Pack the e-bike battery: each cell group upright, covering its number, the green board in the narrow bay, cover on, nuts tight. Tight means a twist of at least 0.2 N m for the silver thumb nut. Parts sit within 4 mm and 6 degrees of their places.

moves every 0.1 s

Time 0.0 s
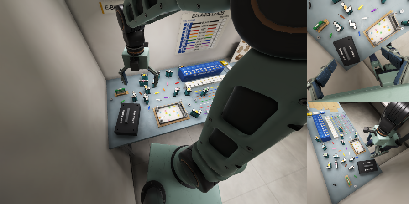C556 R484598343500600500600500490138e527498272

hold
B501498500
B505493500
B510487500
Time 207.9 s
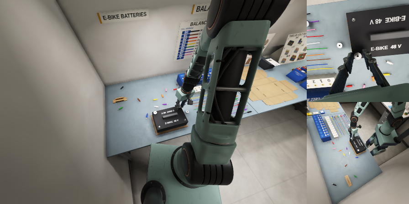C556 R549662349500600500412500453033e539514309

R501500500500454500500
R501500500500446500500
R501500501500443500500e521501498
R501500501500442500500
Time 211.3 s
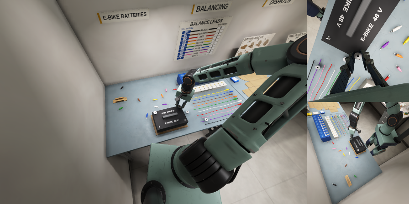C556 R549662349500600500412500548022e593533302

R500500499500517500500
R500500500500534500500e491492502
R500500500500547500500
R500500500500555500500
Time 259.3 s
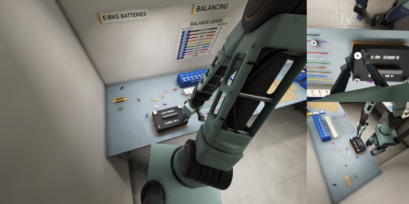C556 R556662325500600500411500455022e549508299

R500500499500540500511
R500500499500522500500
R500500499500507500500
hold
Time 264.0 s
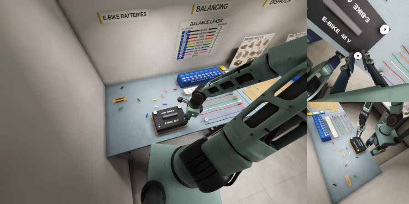C556 R556662324500600500538500593023e581516290

R501500501500559500500
R501500501500559500500e480492506
R501499501500558500500
R501499501500559500500
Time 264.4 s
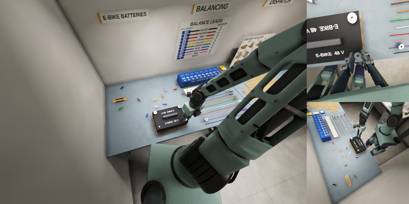C556 R556662324499600500596501529022e573512292

R501499500500558499500e480494506
R501499500500558499500
R501499500500559500500
R501499500500558500500
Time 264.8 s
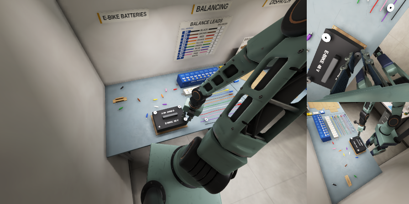C556 R556662324500600500589500454022e564510295

R501499500500559500500
R500499500500559500500
R500499500500558500500
R500499500500558500500e486498502
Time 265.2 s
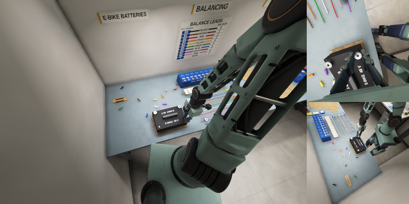C556 R556662324500600500520500402022e556509297

R500499500500559500500
R500499500500559500500
R500499500500558500500
R499499500500557500500
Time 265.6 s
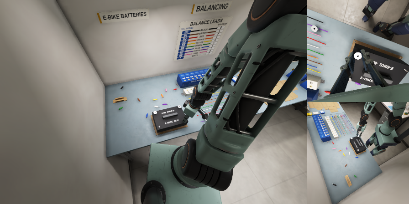C556 R556662324500600500429500430022e550508299

R499499500500550500500
R499499500500539500511
R499499500500522500500e498499500
hold
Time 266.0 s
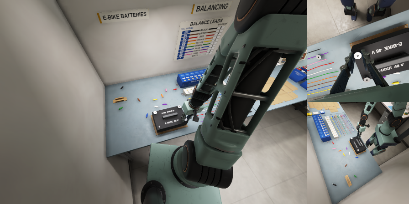C556 R556662324500600500402500481028e546508300

hold
hold
R500500500500500500500
hold
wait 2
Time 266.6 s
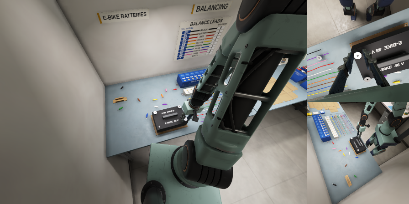C556 R556662324500600500402500482033e546508299

R500500499500484500500
R500500499500466500500
R501500500500453500500
R501500500500446500500
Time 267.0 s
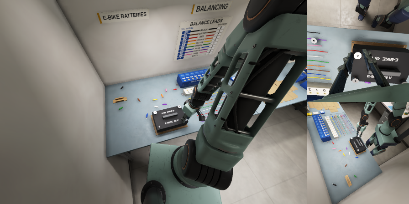C556 R556662324500600500425500434033e549508299

R500500500499442500500
R500500500499441500500
R501500501500441500500
R501500500500443500500e518502495
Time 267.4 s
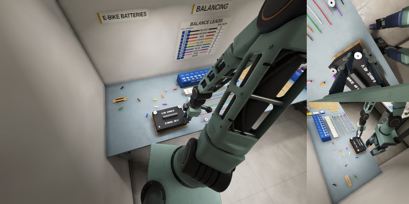C556 R556662324500600500505500400033e555508297

R500500500500443500500
R500500500500442500500
R500500500500442500500
R500500500500442500500
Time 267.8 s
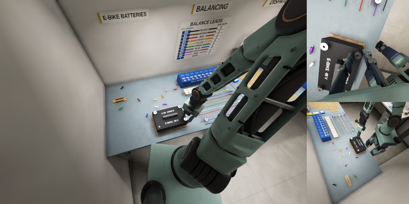C556 R556662324500600500573500432033e562509295

R500500500500442500500e521505494
R500501500500442500500
R501500500500443500500
R500500501500442500500
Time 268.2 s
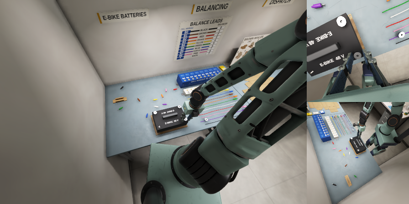C556 R556662324500600500599500513033e571511293

R500500501500442499500e522508494
R500500500500442499500
R500500499499442500500
R500500499499442500500
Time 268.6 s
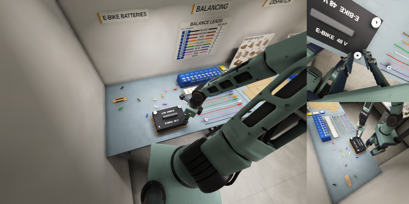C556 R556662324500600500543500590033e580515290

R500501500500442500500e520511494
R499501500500441500500
R499500500500441500500e520512494
R500500500500443500500
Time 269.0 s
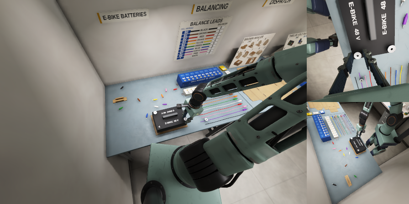C556 R556662325500600500457500590033e589520287

R500500499500450500500
R500500500500461500482
R500500500500477500500e507505498
hold
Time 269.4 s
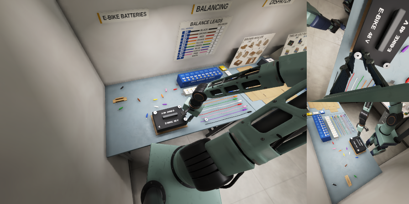C556 R556662324500600500420500560023e594523286

hold
hold
hold
hold
hold
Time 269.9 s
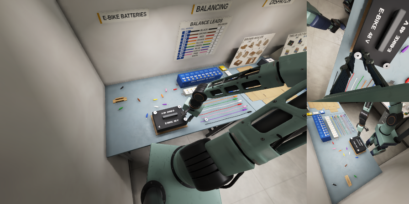C556 R556662324500600500420500560023e594523286

R500500500500516500500
R500500500500533500500e491494503
R500500500500546500500
R500500500500555500500
